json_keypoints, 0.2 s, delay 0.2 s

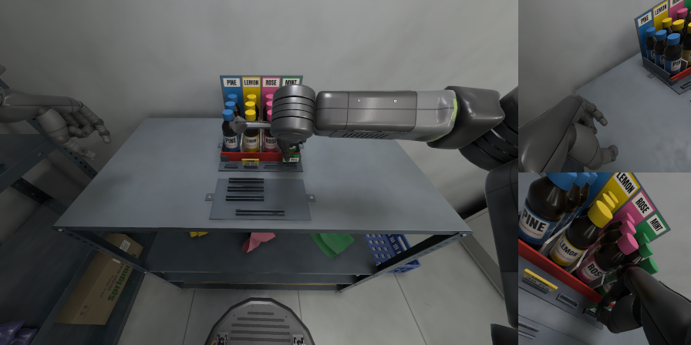R 515 -65 959, 5 -15 -99, 99 -8 6, 0, tips 15 36 124, 17 50 125, 7 45 63, -10 43 56, -22 42 51. L 425 360 1056, 1 -17 -98, -100 -2 0, 22, tips 15 -21 124, 15 -73 126, 6 -43 74, -10 -40 66, -22 -39 59. Base. Head 2 40. Camera 141 4 1291, 67 2 -74, 3 -100 0
{"right": {"points": [508.6, -47.2, 1077.5, 505.0, -64.5, 958.4, 524.8, -66.1, 959.7], "thumb": [14.7, 36.5, 124.3], "index": [16.8, 50.1, 125.1], "middle": [6.6, 44.7, 62.5], "ring": [-9.9, 43.0, 55.8], "little": [-21.7, 41.7, 50.6]}, "left": {"points": [423.7, 380.8, 1173.9, 403.6, 359.5, 1055.6, 445.6, 360.2, 1055.8], "thumb": [15.2, -21.1, 124.5], "index": [15.2, -72.7, 125.6], "middle": [6.4, -43.4, 73.9], "ring": [-9.7, -40.4, 66.0], "little": [-21.6, -39.4, 59.2]}, "base": [0.0, 0.0, 0.000], "head": [0.027, 0.703]}

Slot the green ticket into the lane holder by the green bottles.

{"right": {"points": [508.7, -47.3, 1074.4, 505.3, -64.4, 955.3, 525.3, -66.0, 956.6], "thumb": [17.3, 49.6, 119.8], "index": [18.4, 43.4, 121.8], "middle": [6.6, 44.7, 62.4], "ring": [-10.0, 42.5, 56.0], "little": [-21.1, 41.3, 50.8]}, "left": {"points": [423.8, 381.6, 1173.4, 403.7, 360.2, 1055.1, 445.6, 360.9, 1055.3], "thumb": [15.1, -21.2, 124.5], "index": [15.2, -73.2, 125.6], "middle": [6.4, -43.9, 73.7], "ring": [-9.8, -40.4, 65.3], "little": [-21.4, -39.4, 59.3]}}
